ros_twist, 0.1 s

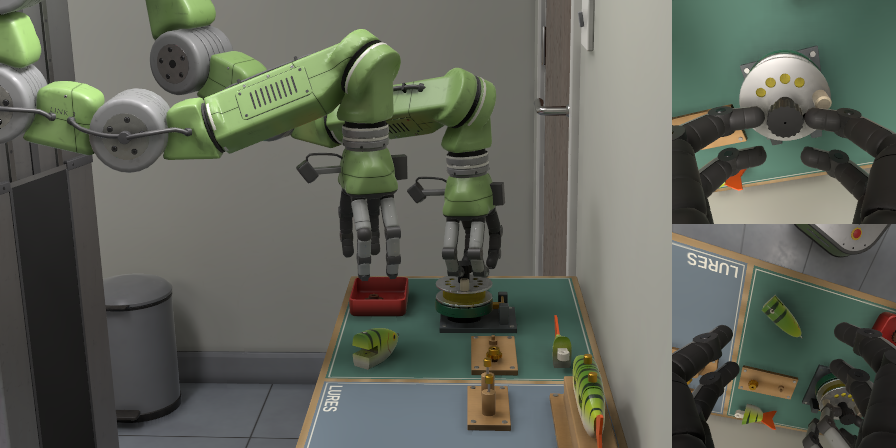R 492 -30 926, 0 0 -100, -57 82 0, 86, tips 19 -51 146, 18 51 146, -18 51 147, -18 -51 147. L 585 145 856, 7 0 -100, -3 100 0, 30, tips 19 23 130, 18 -23 131, -18 -22 130, -18 22 131. Base. Camera 1023 -1315 1359, -40 88 -27, 92 40 -4

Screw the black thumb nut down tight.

right_twist: {linear: {x: 0.000, y: 0.000, z: 0.000}, angular: {x: 0.00, y: 0.00, z: 0.00}}
right_gripper: {position: 0.086}
right_thumb: {thumb_x: 0.000, thumb_y: 0.000, thumb_z: 0.000}
right_index: {index_x: 0.000, index_y: 0.000, index_z: 0.000}
right_middle: {middle_x: 0.000, middle_y: 0.000, middle_z: 0.000}
right_ring: {ring_x: 0.000, ring_y: 0.000, ring_z: 0.000}
left_twist: {linear: {x: -0.014, y: 0.042, z: -0.001}, angular: {x: -0.01, y: 0.00, z: 2.26}}
left_gripper: {position: 0.029}
left_thumb: {thumb_x: 0.000, thumb_y: 0.000, thumb_z: 0.000}
left_index: {index_x: 0.000, index_y: 0.000, index_z: 0.000}
left_middle: {middle_x: 0.000, middle_y: 0.000, middle_z: 0.000}
left_ring: {ring_x: 0.000, ring_y: 0.000, ring_z: 0.000}
cmd_vel: {linear: {x: 0.000, y: 0.000}, angular: {z: 0.00}}
